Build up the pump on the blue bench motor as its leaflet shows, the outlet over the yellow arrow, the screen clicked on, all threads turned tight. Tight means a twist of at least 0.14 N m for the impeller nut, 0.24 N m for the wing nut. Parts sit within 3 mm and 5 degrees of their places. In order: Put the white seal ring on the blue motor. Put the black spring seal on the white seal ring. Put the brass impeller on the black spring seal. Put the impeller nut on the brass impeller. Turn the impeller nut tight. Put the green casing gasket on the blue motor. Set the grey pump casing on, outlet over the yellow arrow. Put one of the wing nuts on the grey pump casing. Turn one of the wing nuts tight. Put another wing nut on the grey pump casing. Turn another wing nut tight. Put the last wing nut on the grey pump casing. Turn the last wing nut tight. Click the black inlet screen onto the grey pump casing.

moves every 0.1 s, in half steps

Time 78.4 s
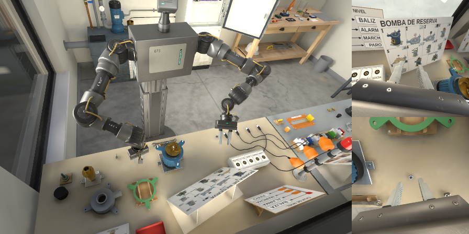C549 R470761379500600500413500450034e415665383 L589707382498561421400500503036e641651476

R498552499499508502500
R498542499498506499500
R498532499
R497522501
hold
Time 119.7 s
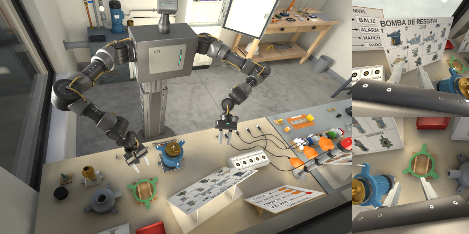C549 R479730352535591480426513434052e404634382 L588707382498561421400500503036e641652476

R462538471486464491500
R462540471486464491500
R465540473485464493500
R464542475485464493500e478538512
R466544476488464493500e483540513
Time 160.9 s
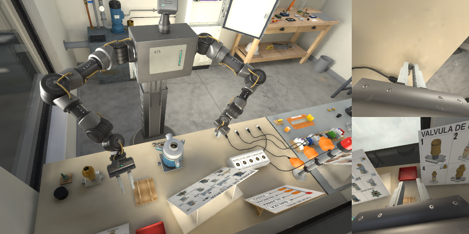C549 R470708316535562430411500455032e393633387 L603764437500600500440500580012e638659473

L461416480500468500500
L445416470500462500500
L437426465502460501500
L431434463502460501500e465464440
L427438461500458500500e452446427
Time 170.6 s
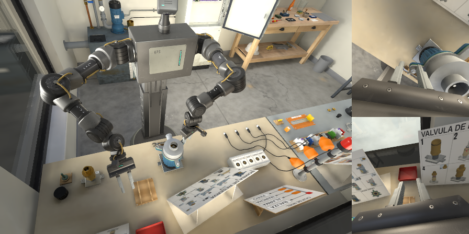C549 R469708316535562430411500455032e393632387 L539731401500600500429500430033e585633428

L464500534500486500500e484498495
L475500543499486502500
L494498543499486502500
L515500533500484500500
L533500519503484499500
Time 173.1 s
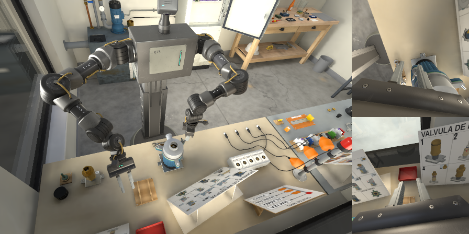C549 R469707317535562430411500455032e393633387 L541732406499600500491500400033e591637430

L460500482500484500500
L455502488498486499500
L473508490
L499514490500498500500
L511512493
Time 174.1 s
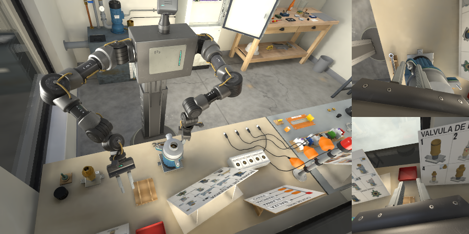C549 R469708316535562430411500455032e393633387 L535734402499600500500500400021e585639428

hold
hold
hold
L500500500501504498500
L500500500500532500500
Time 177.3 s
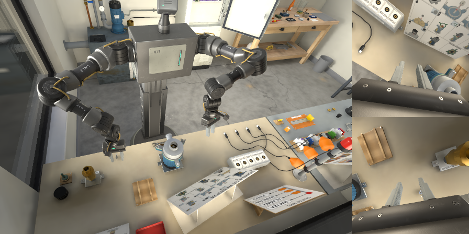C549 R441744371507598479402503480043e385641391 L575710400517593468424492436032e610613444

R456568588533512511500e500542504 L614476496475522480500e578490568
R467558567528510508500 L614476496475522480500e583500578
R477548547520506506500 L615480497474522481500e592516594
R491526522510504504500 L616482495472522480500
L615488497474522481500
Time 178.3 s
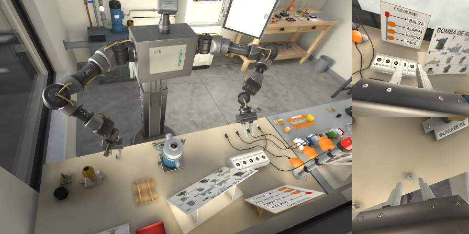C549 R434757386500600500401500488043e386649392 L629707399523563426405499470032e649633495

L505506496
L497502498
hold
R500504500500500500490
R500524500500498500500
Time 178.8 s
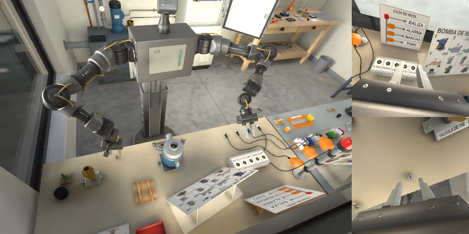C549 R434758386500600500401500488043e386649392 L630708398523562425404500471032e650635497

R500544500502496501487
R500550500502496501500
R500542500
R500532500498498499500
R499522502
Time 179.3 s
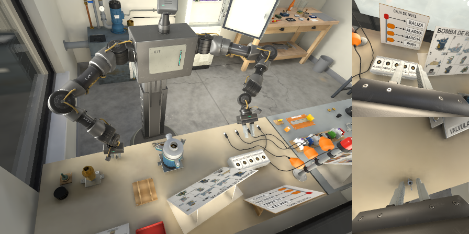C549 R434768386500600501401500485030e389656391 L629708398522562425404500472032e650635497

R500510500
hold
hold
R500500500500500500470
hold
hold
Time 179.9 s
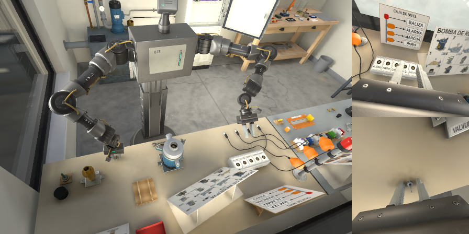C549 R434770386500600500401500485030e390657391 L629708398522562425404500472032e650635497

hold
hold
hold
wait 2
R500472500
R500442500
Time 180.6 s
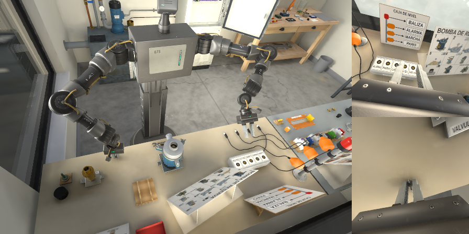C549 R434768386500600500401500485013e389656391 L629708398522562425404500472032e650635497

R500418500
R499414502e482446503
R500442500
R500476500
hold
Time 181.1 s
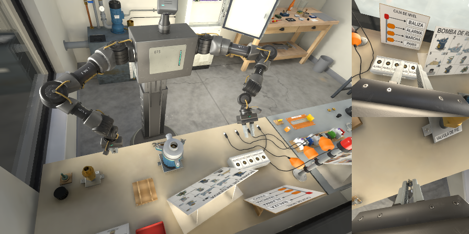C549 R434752386500600500401500485013e385646392 L630708398522562425404500472032e650635497

hold
B501500500
B509500500
B523500500
B539500500
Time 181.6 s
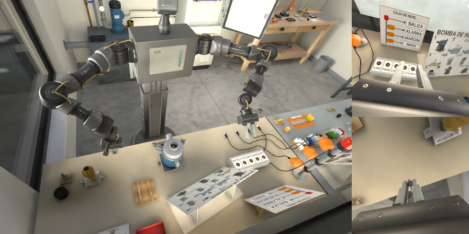C549 R435751383500600499401500485013e386646388 L630707396523561424404500472032e651635493

B550500500
B555500500
B552500500
B543500500
B528500500
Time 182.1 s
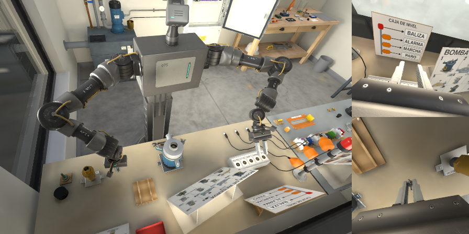C549 R445753356500600501401500485013e396646364 L641709368522562425404500472032e661635469

B512500500
hold
hold
R526490507 B501500500
R559482504500502500500
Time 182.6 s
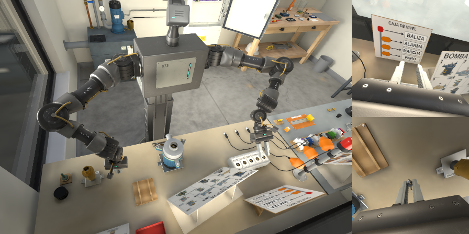C549 R447751356500600500401500485013e398646360 L641707368523562424404500472032e662635466

R589470504
R603458509500502500500
R604448516500504500500e596470457
R601442516e597464462
R596438513500504500500e595462470
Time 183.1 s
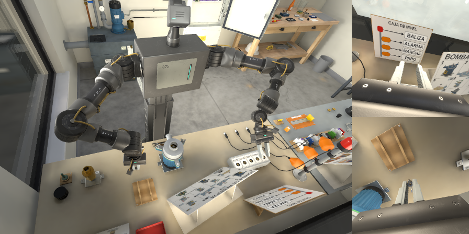C549 R473740358500600500401500488013e420640349 L642708367522562425404500472032e662635466

R595436510e592458478
R595434510502502501500
R594432512502502501500
R596432513500504500500
R596434513e597440504
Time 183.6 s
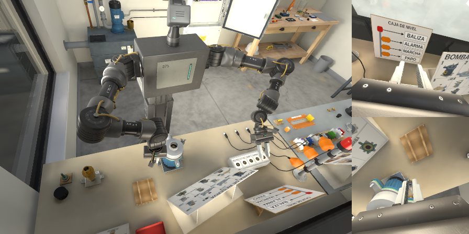C549 R497723360500600500400500490013e444629345 L642708366522562425404500472032e662635466

R600448514500504500500e604436511
R604468511e602458515
R600508511501502498500e597504514
R585546508499502497500
R556564505
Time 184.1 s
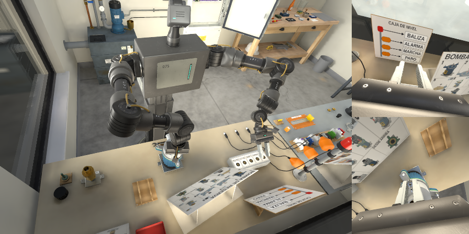C549 R523720363500600500400500493013e470624348 L642708367522562425404500472032e662635466

R529556502498502499500
R509532501
hold
hold
R499500502
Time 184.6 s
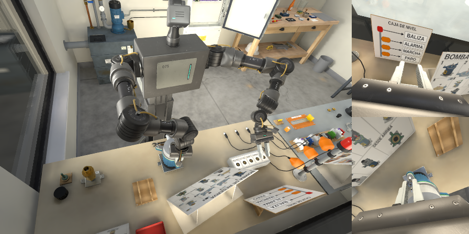C549 R527727364500600499400500494013e475630349 L642708367522562425404500472032e662635466

R500502500
R500504496502500501500
R502506494
R502510494
R499512497500494500500
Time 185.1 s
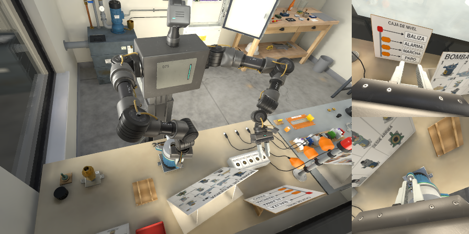C549 R527729363500600500400500494013e475631349 L642708367522562425404500472032e662635466

R500510500500466500500
R499506502500434500500
R500504500500418500500
R502502501500414500500e513480506
R502502501500414500500
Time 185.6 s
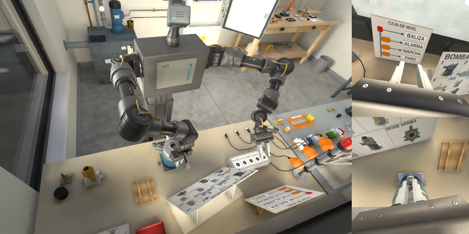C549 R527731363499600500418500443013e477629350 L642708367522562425404500472032e662635466

R499500502500414500500
R499502502500414500500
R497500501500414500500
R498500499500414500500
R498500499500414500500e510478506
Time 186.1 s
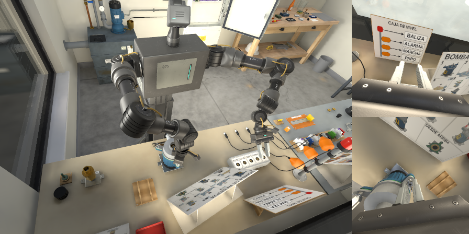C549 R527731363499600500482499402013e479625351 L642708367522562425404500472032e662635466

R501502498500414500500
R501500498500414500500
R500500500500414500500
R499500502500414500500e505496503
R499500502500412500500
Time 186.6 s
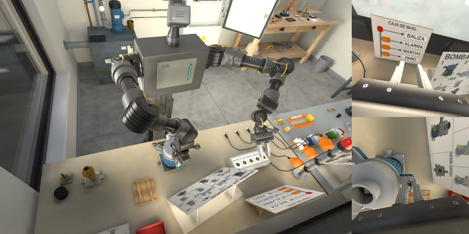C549 R527731363500600499556499417013e482621352 L642708367522562425404500472032e662635466

R500500500502418501500e500498500
R500500500500450500500
R498500499500480500500
R498500499
hold
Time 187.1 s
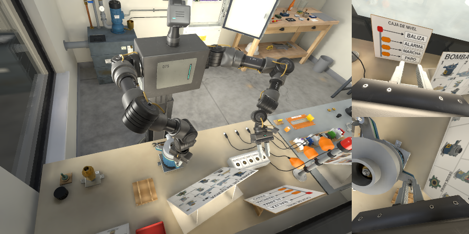C549 R527731363500600499583500445013e482621352 L642708367522562425404500472032e662635466

hold
R499504502
R499510502
R500512500
R500510500500506500500
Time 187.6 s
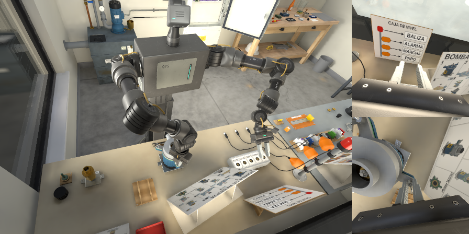C549 R527733363500600499583500444013e482622352 L642708367522562425404500472032e662635466

R500506500500540500500
R500504500500578500500
R500504500501598498500
R500504500499602497500
R500502500498604499500e493518496
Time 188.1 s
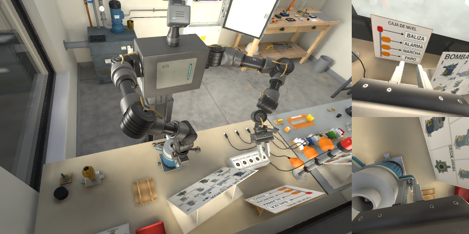C549 R527733363500600499526499403013e479627351 L642708367522562425404500472032e662635466

R500502500500604500500
R500502500500602500500
R500502500500594500500
R500502500500562500500
R500502500498526499500
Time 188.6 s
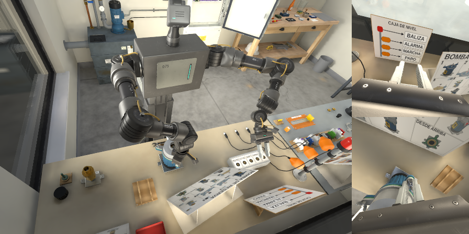C549 R527733363500600500455499410013e477631349 L642708367522562425404500472032e662635466

hold
hold
R500502500500500500521
hold
hold
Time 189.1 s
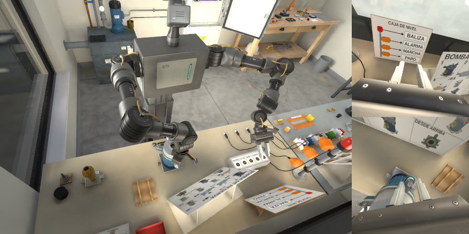C549 R527733363500600499455499411034e477632349 L642708367522562425404500472032e662635466

hold
R501498498
R512490481500494500500
R521482466500488500500
R516486460500484500500
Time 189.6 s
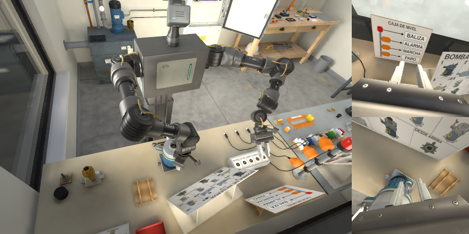C549 R530731358500600499460499408034e478630350 L642708367522562425404500472032e662635466

R502494463500484500500
R483498470500484500500
R466500479500486500500
R457500494500486500500
R456500513500484500500
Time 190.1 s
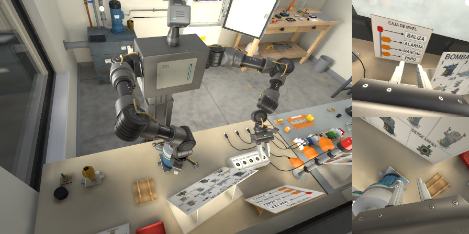C549 R524731353500600500473500404034e473629348 L642708367522562425404500472032e662635466

R465500525499484502500e483488497
R481500533500484500500e499488502
R505500534500484500500e516496505
R523500531500484500500
R541500521500484500500
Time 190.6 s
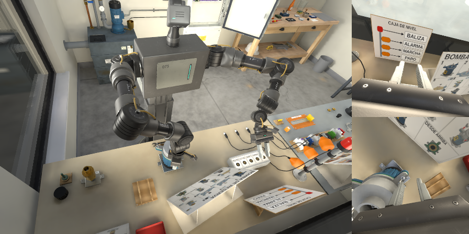C549 R523731360500600499487499401033e473627349 L642708366522562425404500472032e662635466

R549500509502484501500
R550500492501484498500
R544500478501484498500
R522500469500484500500
R501500465500484500500
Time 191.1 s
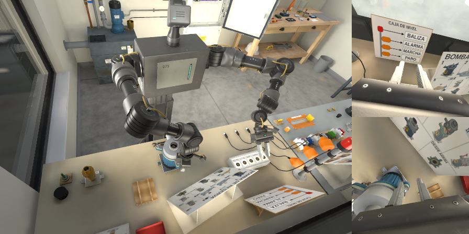C549 R533731357499600500502500400034e482628351 L642708367522562425404500472032e662635466

R480500468498486499500
R464500475498486499500
R456500491500484500500
R455500504500484500500
R467500522500484500500
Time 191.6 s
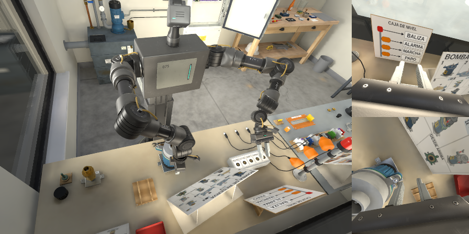C549 R524731354500600500515499401034e475626349 L642708366522562425404500472032e662635466

R485500531500484500500
R506500535499484502500
R524500537501484503500
R540500527502484501500
R549500517501484498500
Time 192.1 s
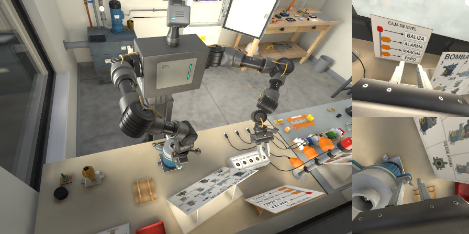C549 R528731361500600499529499404034e479626350 L642708366522562425404500472032e662635466

R550500499501486498500
R538500484500486500500
R519500470500484500500
R501500465500484500500e497488501
R480500464498486499500
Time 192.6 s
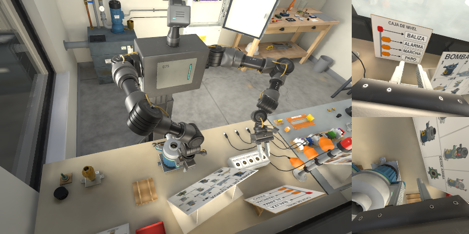C549 R534731356500600500542500409034e485625353 L642708367522562425404500472032e662635466

R466500471498486499500
R456500487500484500500
R457500501500484500500
R471500520500484500500
R487500532500484500500
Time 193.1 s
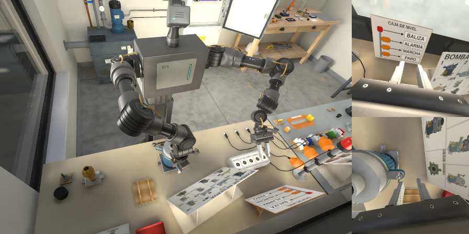C549 R525732355500600499554499416033e478623350 L642708366522562425404500472032e662635466

R505500541499484502500
R523500543500484500500
R538500533502484501500
R546500524502484501500
R543498503500486500500
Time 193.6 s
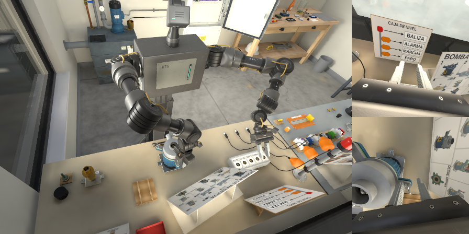C549 R533732363499600499566500425034e485623353 L642708367522562425404500472032e662635466

R533500485500486500500
R516500470501484498500
R498500461501484498500
R481500459498484499500
R469500466498486499500
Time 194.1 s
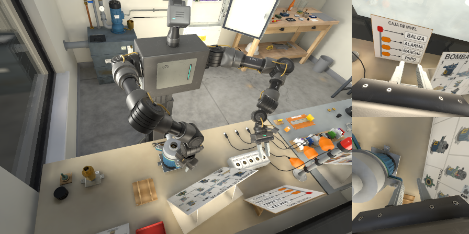C549 R534732356500600499576500435034e486623354 L642708367522562425404500472032e662635466

R461500483500484500500e463506484
R463500503500484500500e465506485
R473500521500484500500e479502492
R485500535499484502500
R502500546499484502500
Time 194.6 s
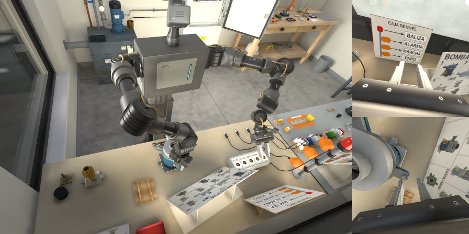C549 R527732359500600499584500446033e480623351 L642708366522562425404500472032e662635466

R513502546500486500500
R506508528
R490514505502498501500
R487512494
R493506496
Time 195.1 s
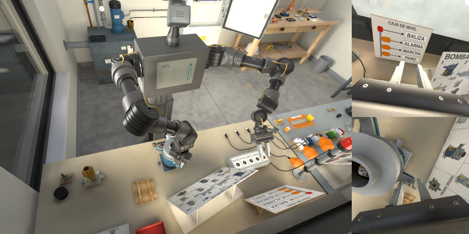C549 R527734363500600499587500450034e482625352 L642708367522562425404500472032e662635466

hold
R500498500500500500466
R502498501
hold
hold
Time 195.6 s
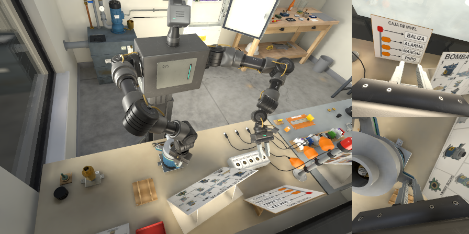C549 R527734363499600499587500450013e481625352 L642708367522562425404500472032e662635466

hold
hold
R500500500500504500500
R500500500500532500500
R500500500500564500500
